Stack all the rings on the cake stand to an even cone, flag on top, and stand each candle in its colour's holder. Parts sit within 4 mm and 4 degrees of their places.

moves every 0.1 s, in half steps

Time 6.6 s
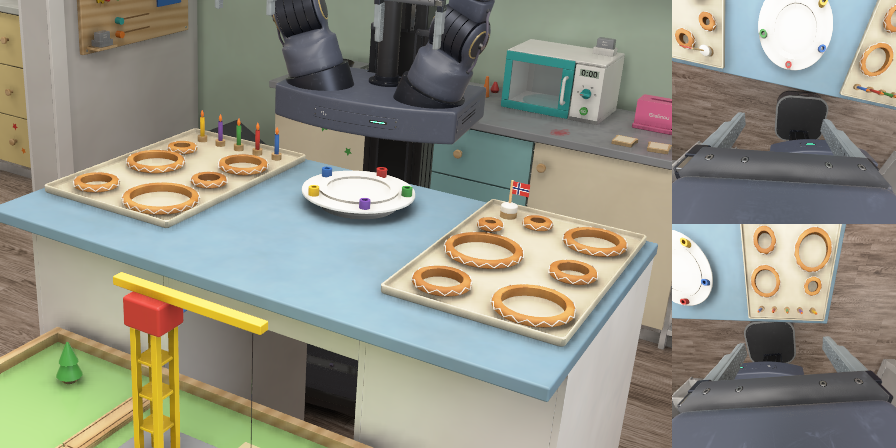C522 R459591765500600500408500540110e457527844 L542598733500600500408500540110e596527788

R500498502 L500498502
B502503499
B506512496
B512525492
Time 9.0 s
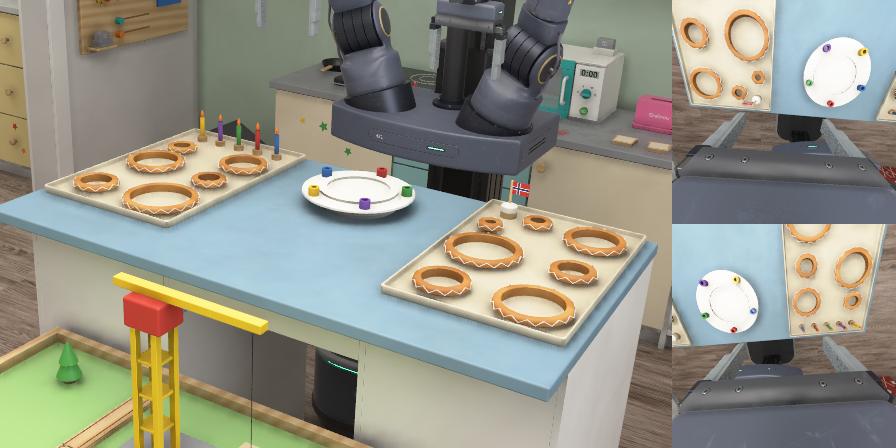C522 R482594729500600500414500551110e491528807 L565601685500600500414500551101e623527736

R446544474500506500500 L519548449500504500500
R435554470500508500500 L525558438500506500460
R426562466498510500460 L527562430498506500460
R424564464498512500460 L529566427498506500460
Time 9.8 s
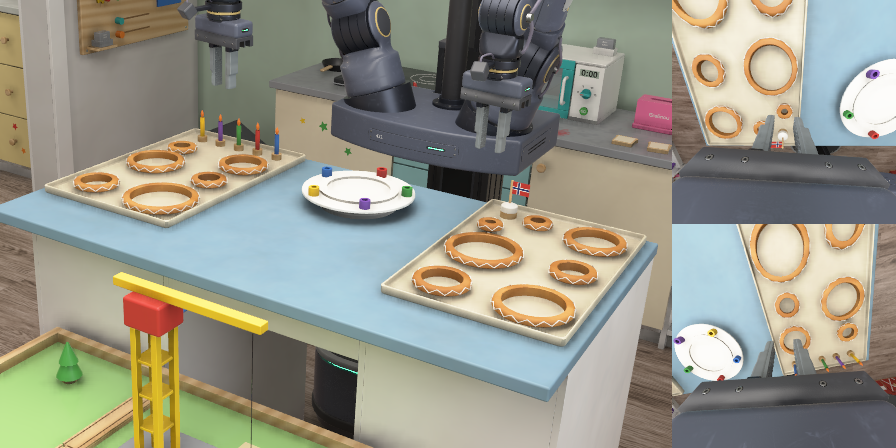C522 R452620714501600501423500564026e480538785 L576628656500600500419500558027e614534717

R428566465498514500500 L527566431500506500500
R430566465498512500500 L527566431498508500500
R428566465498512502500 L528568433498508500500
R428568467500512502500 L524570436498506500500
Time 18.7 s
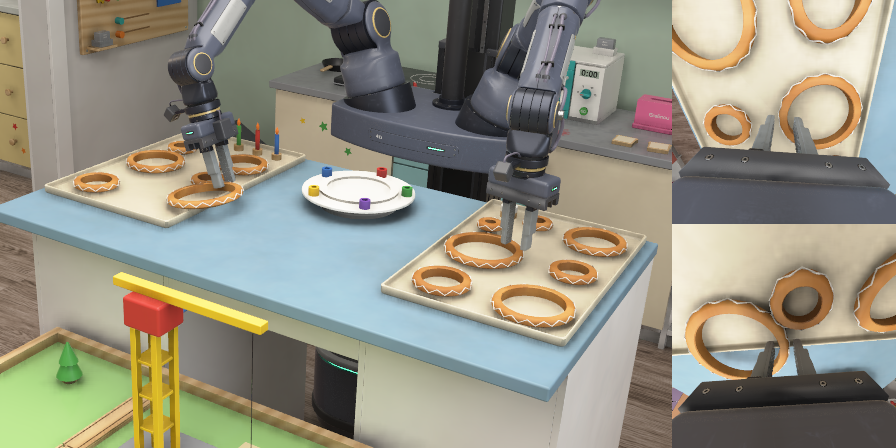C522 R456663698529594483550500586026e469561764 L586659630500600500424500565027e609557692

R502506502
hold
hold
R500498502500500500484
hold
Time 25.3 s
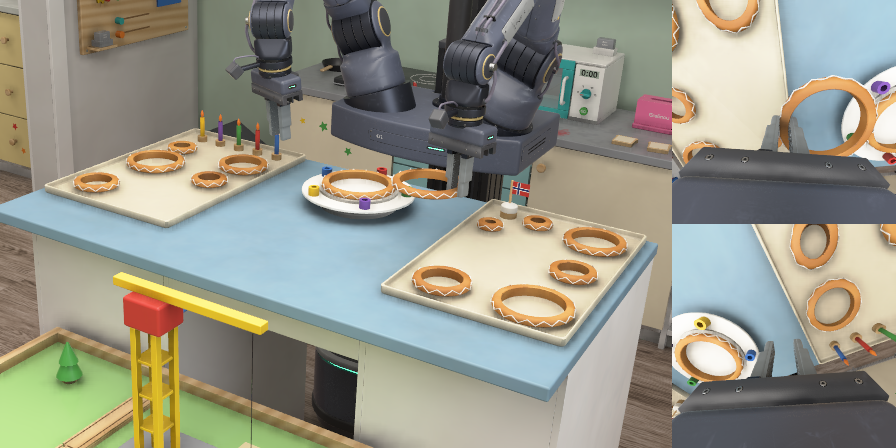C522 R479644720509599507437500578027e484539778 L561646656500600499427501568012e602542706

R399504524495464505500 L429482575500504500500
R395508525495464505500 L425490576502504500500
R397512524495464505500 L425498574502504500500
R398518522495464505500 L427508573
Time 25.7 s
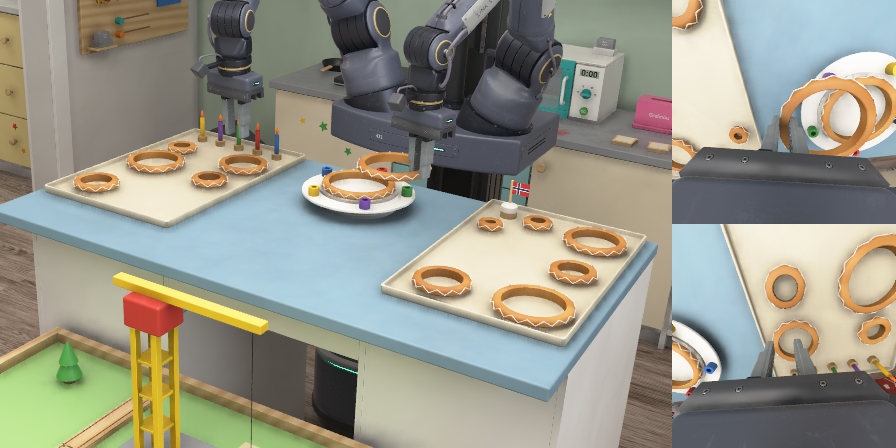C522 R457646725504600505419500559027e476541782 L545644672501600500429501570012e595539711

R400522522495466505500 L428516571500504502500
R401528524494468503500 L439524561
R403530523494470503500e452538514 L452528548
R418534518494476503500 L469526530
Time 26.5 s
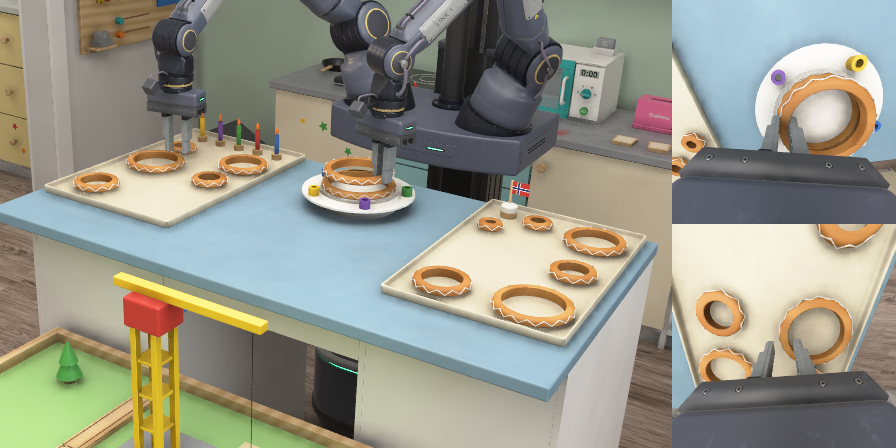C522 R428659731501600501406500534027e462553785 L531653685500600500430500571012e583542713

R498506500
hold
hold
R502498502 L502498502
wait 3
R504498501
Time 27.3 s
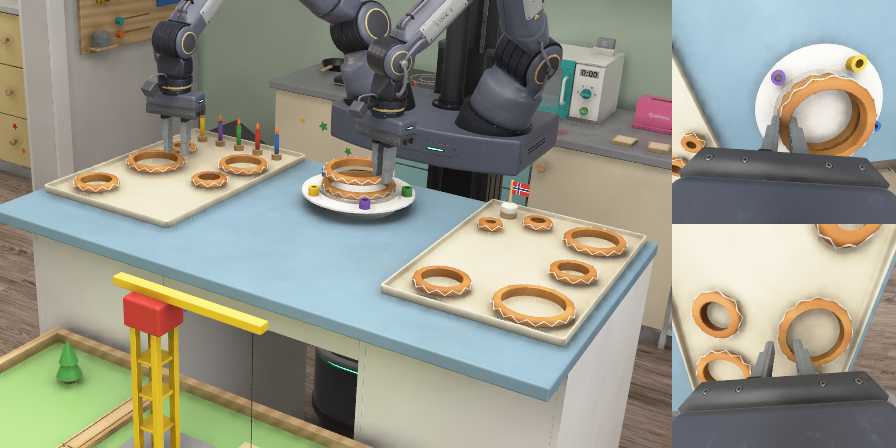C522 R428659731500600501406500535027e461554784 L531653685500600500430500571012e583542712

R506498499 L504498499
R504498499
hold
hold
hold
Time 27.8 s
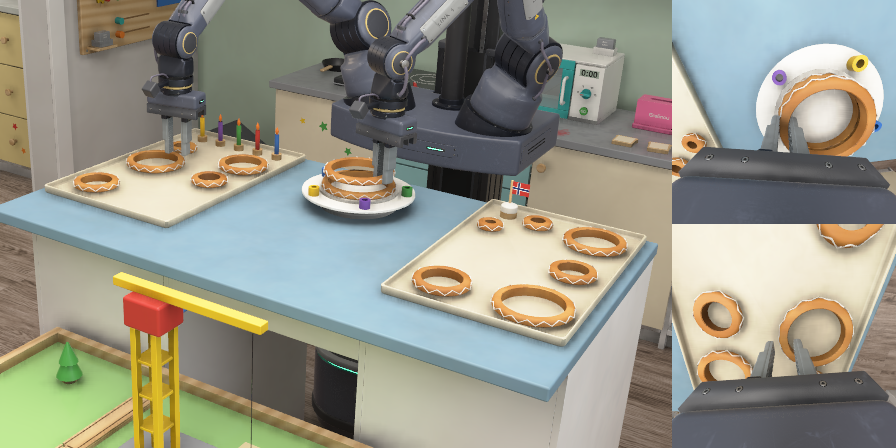C522 R428659731500600501406500535027e462554784 L531653685500600500430500571012e583542712

L502508502
L505516503
L505518503
L502512502
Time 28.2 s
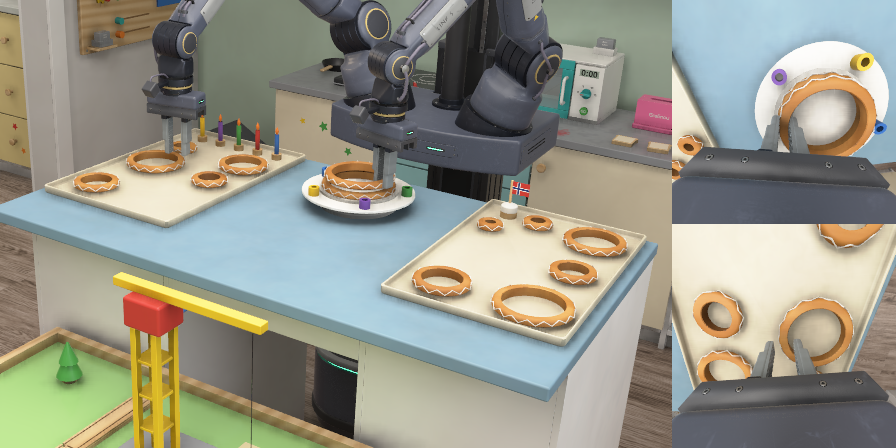C522 R428659731500600501406500535027e462554784 L532655685500600500430500571012e582543712

L502510500
R502498502 L502506500500500500514
hold
hold
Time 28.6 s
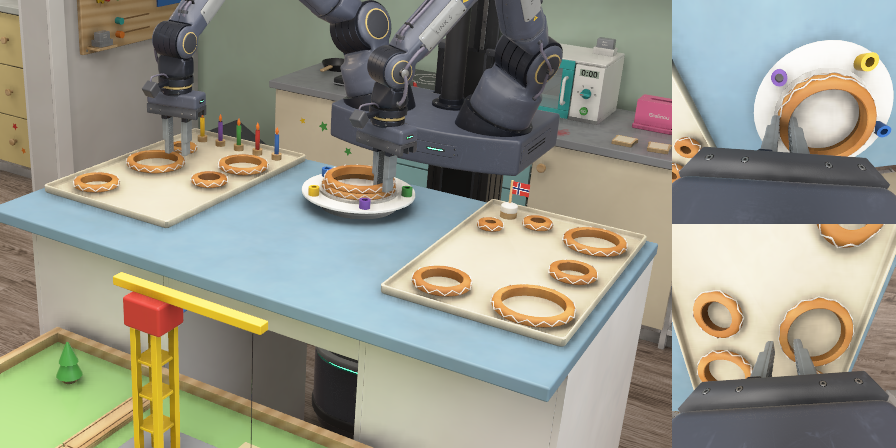C522 R428659731500600501406500535027e462554784 L532657685500600500430500571012e582543711

hold
hold
hold
L502496502
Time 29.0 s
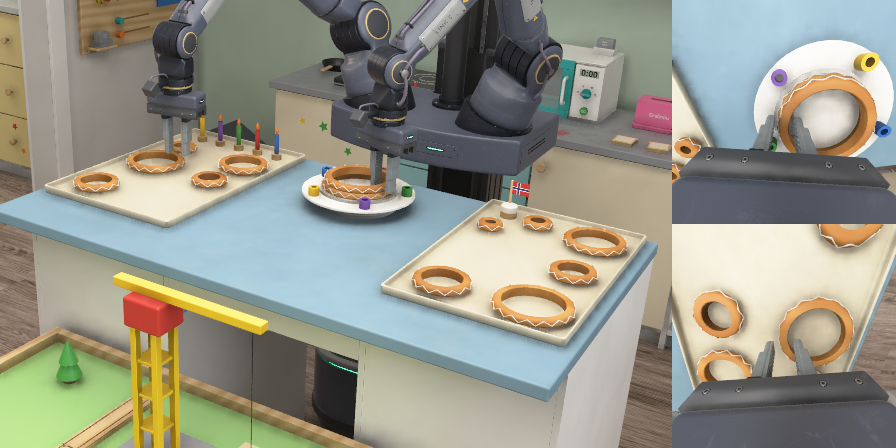C522 R428659731500600501406500535027e462554784 L532657685500600500430500571026e582543711

L502480502
L504464497
L515466475
L529480450498502500500
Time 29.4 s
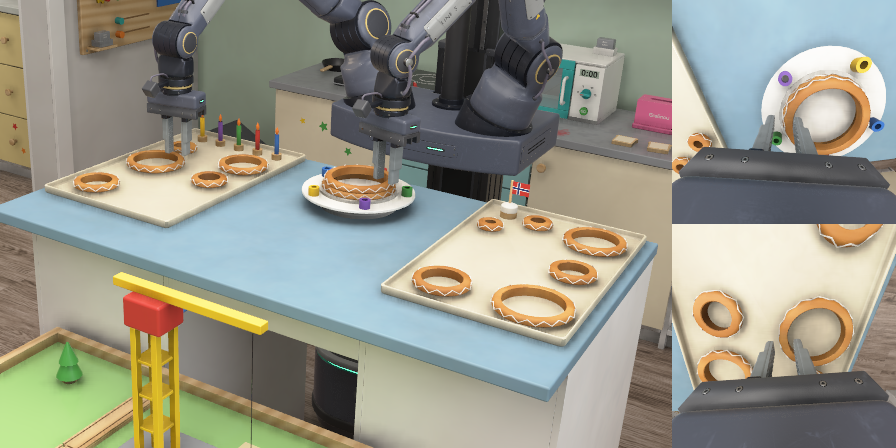C522 R428659731500600501406500535027e462554784 L534651681500600500430500571026e585541712

L542490424496502503500
L548494411497502505500
L553498404497502505500
L551498404495504505500
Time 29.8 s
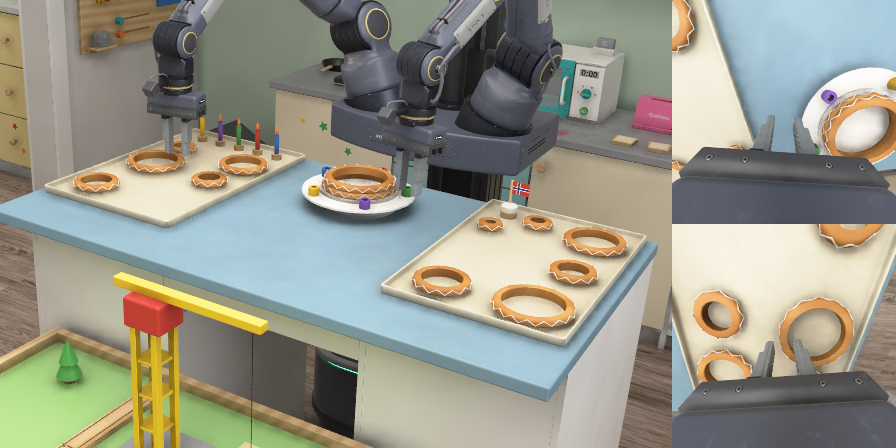C522 R428659731500600501406500535027e462554784 L543650663497600498431500572026e591544706

L551500406495504505500
L551500406495504505500
L551508406494502503500
L551512408494502503500
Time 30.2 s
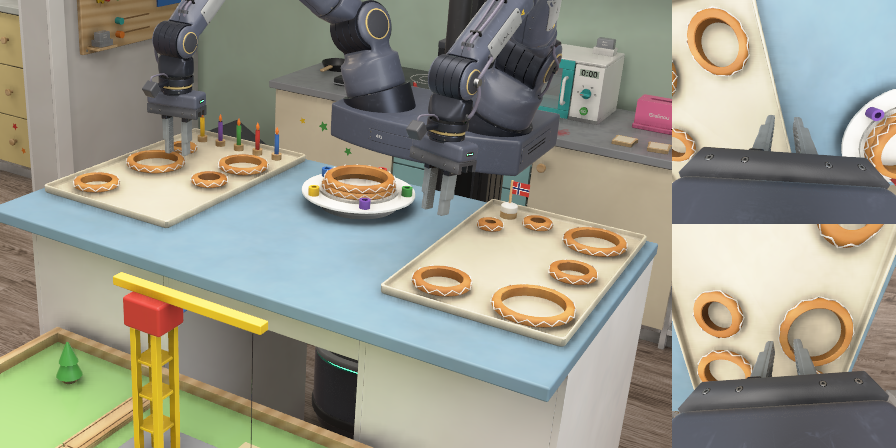C522 R428659731500600501406500535027e462554784 L554651643494600494433500574026e597549699

L553514408495504505500
L551512408495504505500
L553512406495504505500
L551512408495502505500
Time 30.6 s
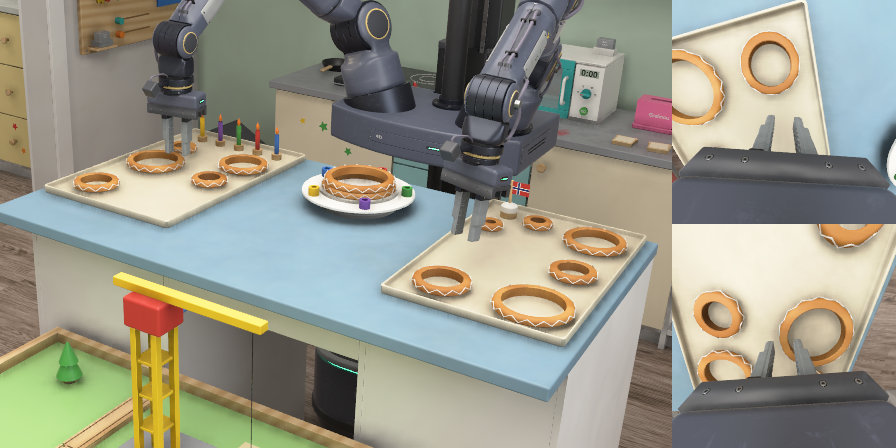C522 R428659731500600501406500535027e462554784 L565654623490599492435500576026e602559691

L551512408495502505500
L549512409495502505500
L544510422494502503500
L538510435
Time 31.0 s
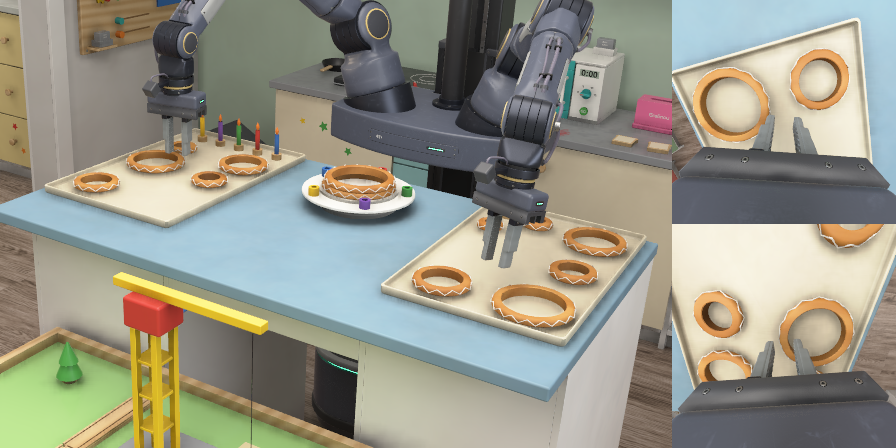C522 R428659731500600501406500535027e462554784 L574657605487599489436500577026e605573683

L526508454
L517506470
L509504486
hold
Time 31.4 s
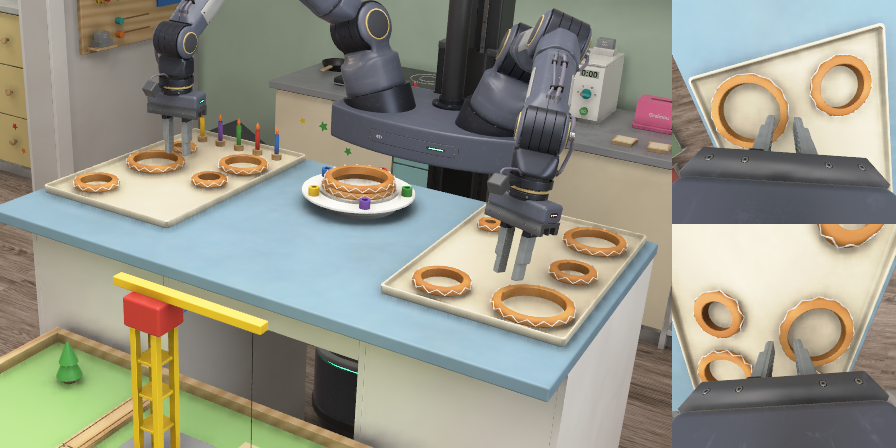C522 R428659731500600501406500535027e462554784 L577659599487599489436500577026e605581680

L500500502
L500498502
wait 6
L499512504500500502500
L499526504
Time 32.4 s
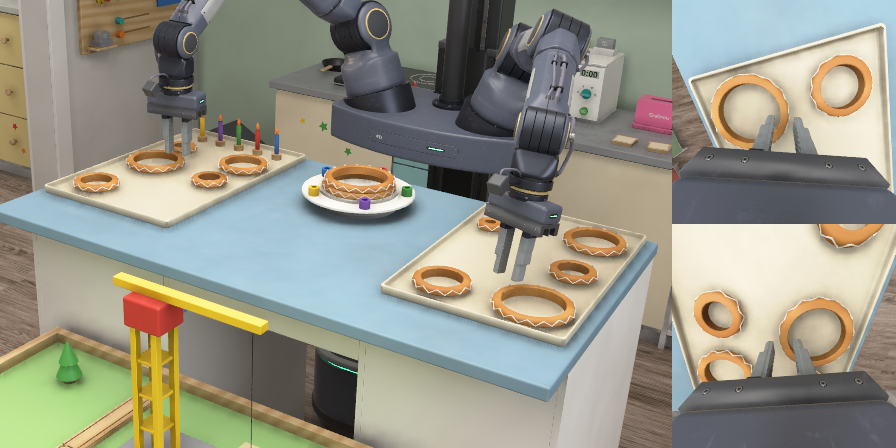C522 R428659731500600501406500535027e462554784 L577659599487598489436500577026e605582680

L500532502
L500524502
L500516502
L500510502
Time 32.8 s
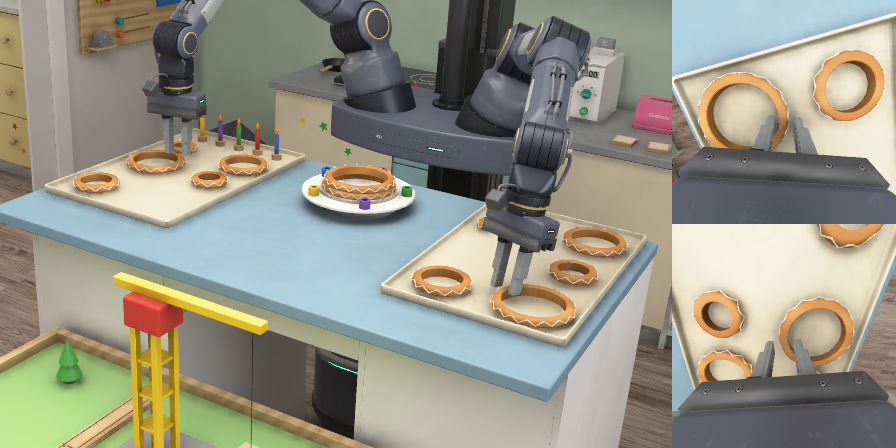C522 R428659731500600501406500535027e462554784 L577665599487598489436500577026e605585679

hold
hold
L502498502500502500483
hold
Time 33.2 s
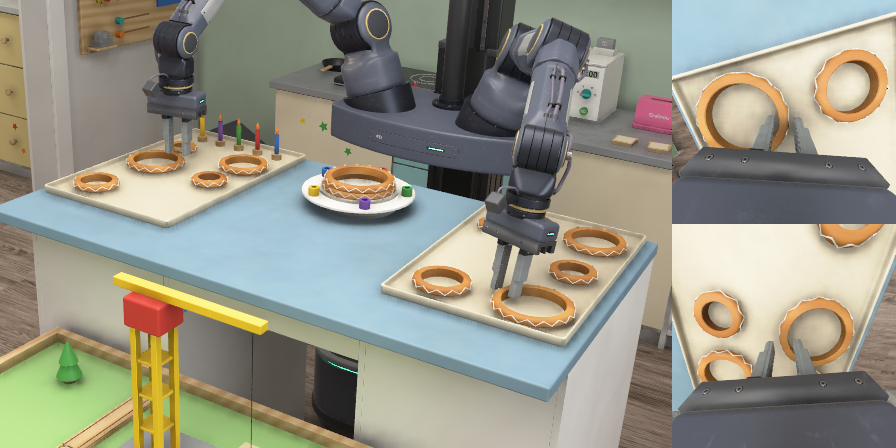C522 R428659731500600501406500535027e462554784 L577666599487598489437500577026e605585679

hold
hold
hold
hold
L501496504498498500494
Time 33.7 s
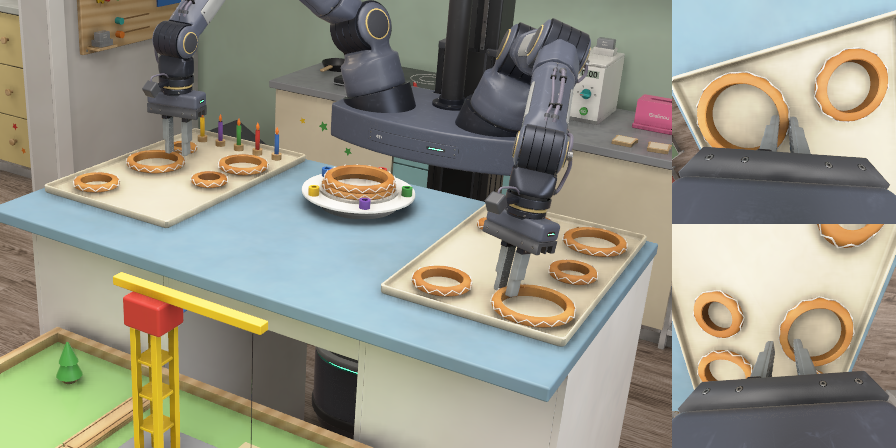C522 R428659731500600501406500535027e462554784 L577666599486598489437500577014e605586679

L501480504
L497464507500500500500
L485462527
L470470555
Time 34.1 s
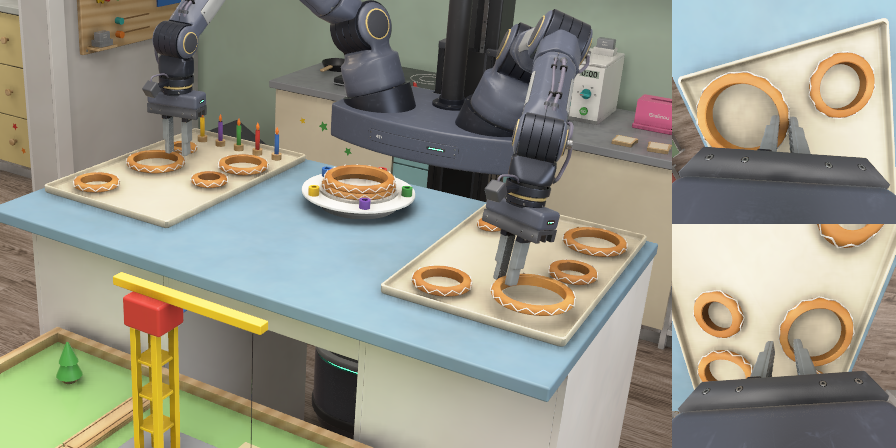C522 R428659731500600501406500535027e462554784 L576661601486598489436500577014e605580680

L457472580500500500504
L449474592
L444472599
L446474596500498500500
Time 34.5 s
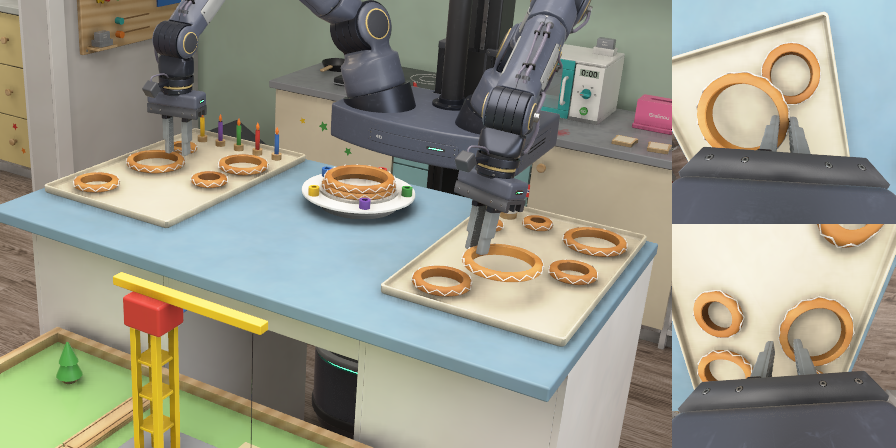C522 R428659731500600501406500535027e462554784 L566656619486598488436500577014e605562689

L444472599
L444472597
L444470597
L445470592502498500500
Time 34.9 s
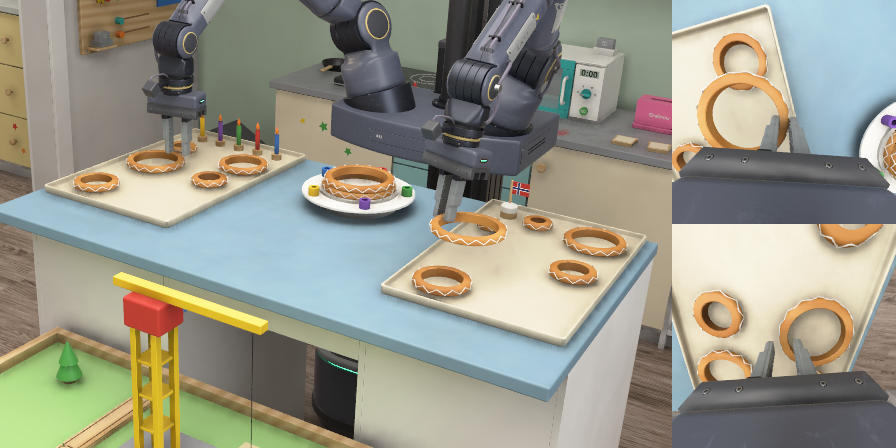C522 R428659731500600501406500535027e462554784 L554650639487598488435501576014e601549699

L439470594
L438472592
L439482594
L439490594500498500500
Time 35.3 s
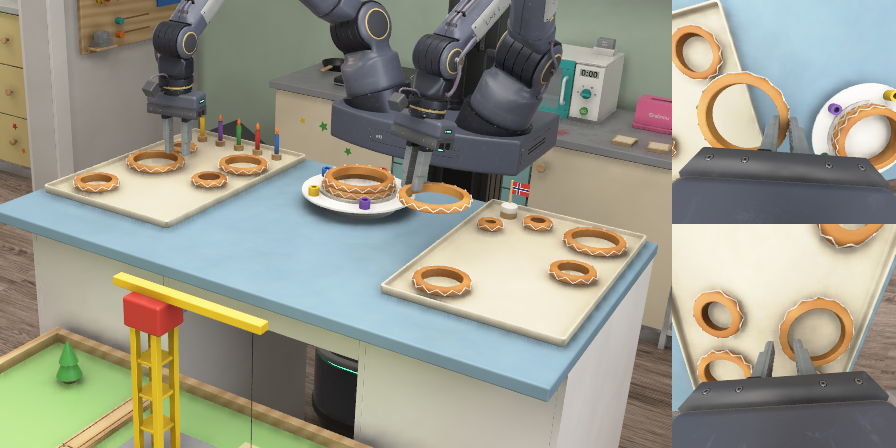C522 R428659731500600501406500535027e462554784 L541645658487598488435500576014e596541708

L439498595
L440502597
L442506597e463490528
L442508599
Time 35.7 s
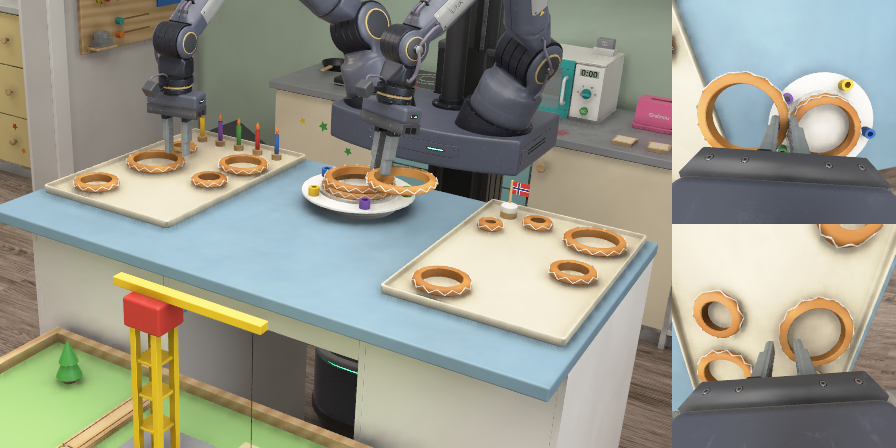C522 R428659731500600501406500535027e462554784 L528645679487598488434500575014e588538716

L444510597500498502500
L446510596
L451508585
L463508570
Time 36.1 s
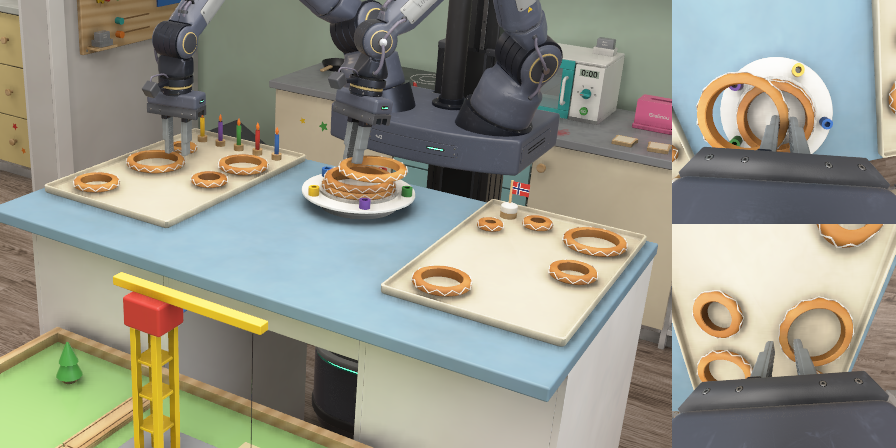C522 R428659731500600501406500535027e462554784 L516648698487598488433500574014e578537723

L473506550
L482504534
L491502516
L498502509
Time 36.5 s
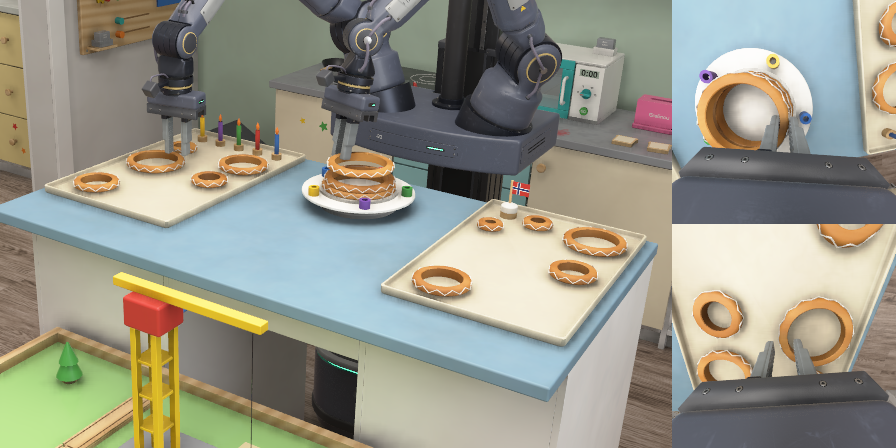C522 R428659731500600501406500535027e462554784 L511649706487598488433500574014e574537727

hold
hold
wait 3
L504498497
hold
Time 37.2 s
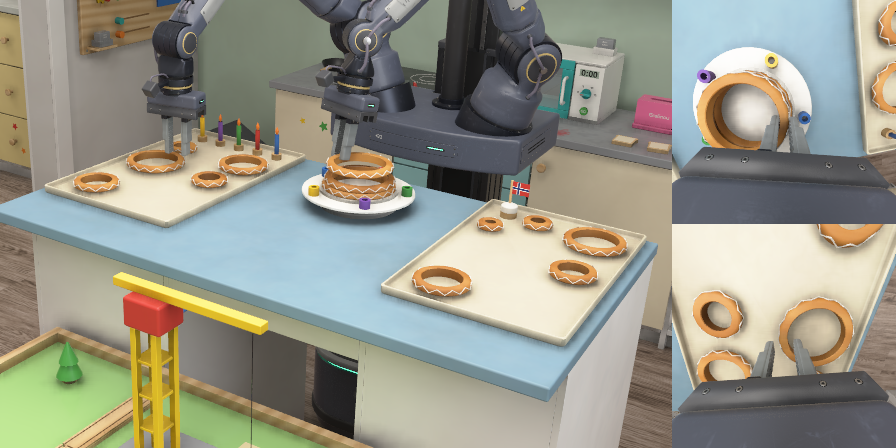C522 R428659731500600501406500535027e462554784 L511649706486598488433500574014e574537727

hold
hold
R502512500498500500500 L502506502
R504526499 L504514501
R504532501 L504516501
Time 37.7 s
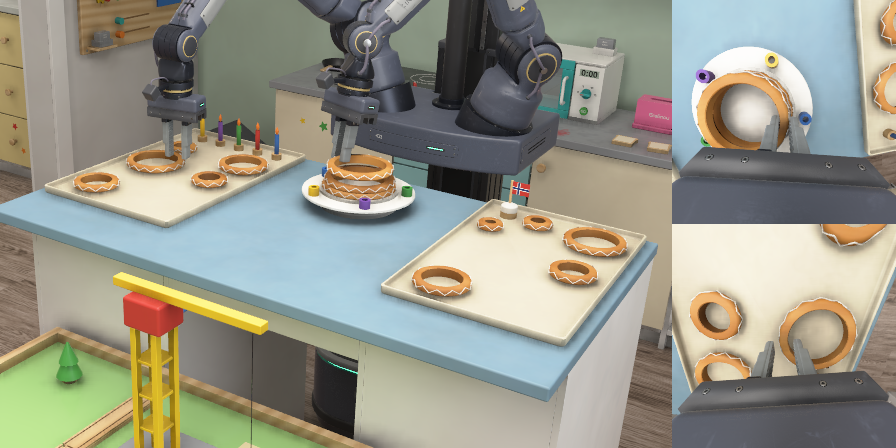C522 R428662731500600500406500534027e461555784 L511651706486598488433500575014e573537727

R502526502 L504514501
R502516502 L502508502
R502510502 L502504502
L502502500
